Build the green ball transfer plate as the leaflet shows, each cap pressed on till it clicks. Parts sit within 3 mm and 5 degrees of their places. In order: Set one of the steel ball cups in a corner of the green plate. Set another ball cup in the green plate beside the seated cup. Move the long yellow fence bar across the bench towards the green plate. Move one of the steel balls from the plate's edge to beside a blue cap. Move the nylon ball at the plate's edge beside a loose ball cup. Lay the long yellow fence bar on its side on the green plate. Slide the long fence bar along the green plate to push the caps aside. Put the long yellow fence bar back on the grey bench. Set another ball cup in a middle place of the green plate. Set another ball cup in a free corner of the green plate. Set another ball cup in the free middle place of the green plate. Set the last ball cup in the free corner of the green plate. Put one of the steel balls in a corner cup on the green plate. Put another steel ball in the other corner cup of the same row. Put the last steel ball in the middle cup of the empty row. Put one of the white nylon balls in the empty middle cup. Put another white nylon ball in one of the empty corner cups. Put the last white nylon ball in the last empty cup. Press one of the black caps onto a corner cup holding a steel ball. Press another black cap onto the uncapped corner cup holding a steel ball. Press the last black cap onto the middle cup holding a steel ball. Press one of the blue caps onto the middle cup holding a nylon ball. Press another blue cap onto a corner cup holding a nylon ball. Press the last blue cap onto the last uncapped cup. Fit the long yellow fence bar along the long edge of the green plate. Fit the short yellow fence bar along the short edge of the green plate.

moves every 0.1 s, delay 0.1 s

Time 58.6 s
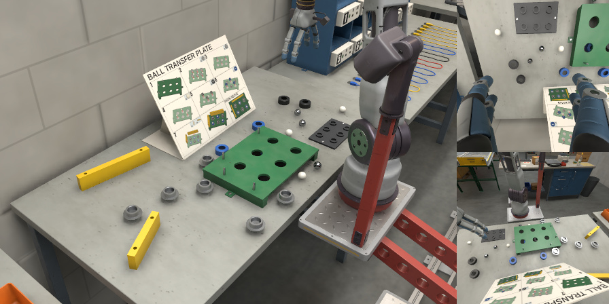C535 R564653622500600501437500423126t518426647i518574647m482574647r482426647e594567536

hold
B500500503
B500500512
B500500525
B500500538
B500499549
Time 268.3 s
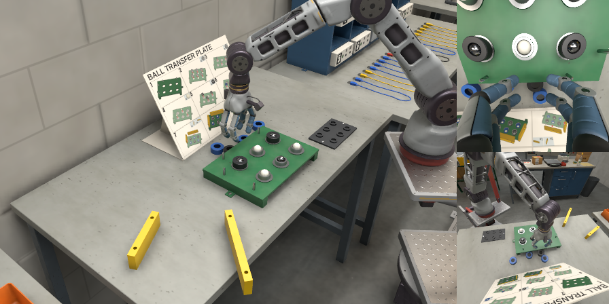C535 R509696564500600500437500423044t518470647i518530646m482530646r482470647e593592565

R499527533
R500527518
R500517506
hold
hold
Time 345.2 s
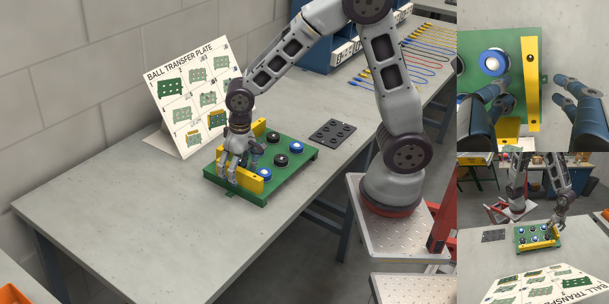C535 R509700512500600500435500424069t519457647i518542647m482542646r482458646e576572507

hold
R500497500
R500488500
R500477500
R500467500
R500461500
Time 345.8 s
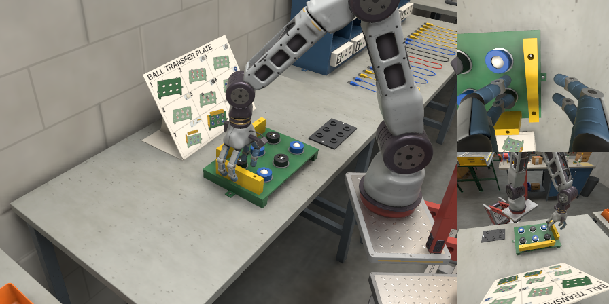C535 R509692512500600500435500424069t519457647i518542647m482542646r482458646e581570506

R502453500
R506448499
R514447499
R523452498
R536468497
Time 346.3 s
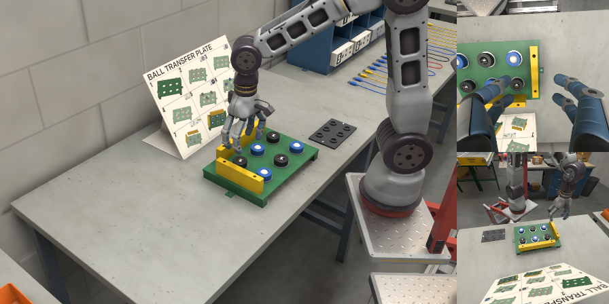C535 R514667512500600500435500424069t519457647i518542647m482542646r482458646e599564505

R545486496
R540502497
R528510498
R514509499
R506504500
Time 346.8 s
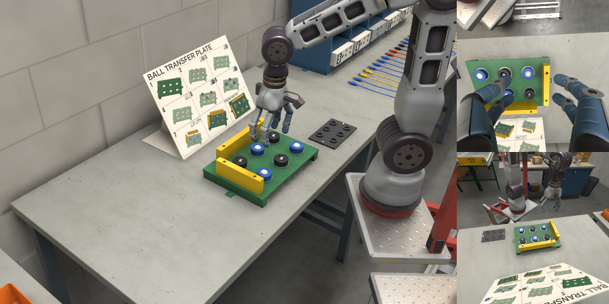C535 R531666511500600500435500424069t519457647i518542647m482542646r482458646e616563504

hold
hold
hold
hold
hold
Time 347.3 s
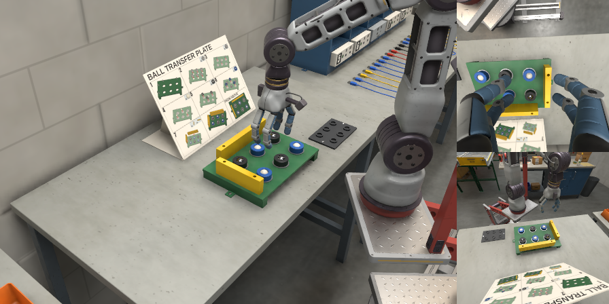C535 R531666511500600500435500424069t519457647i518542647m482542646r482458646e616563504

hold
hold
hold
hold
hold
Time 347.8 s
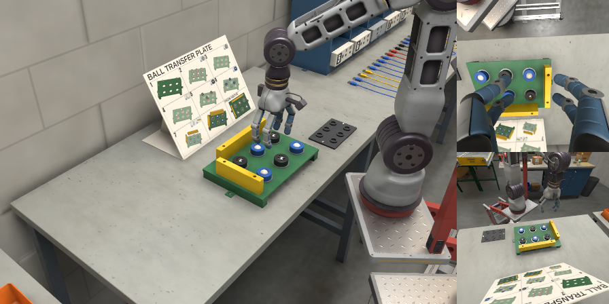C535 R531666511500600500435500424069t519457647i518542647m482542646r482458646e616563504

done
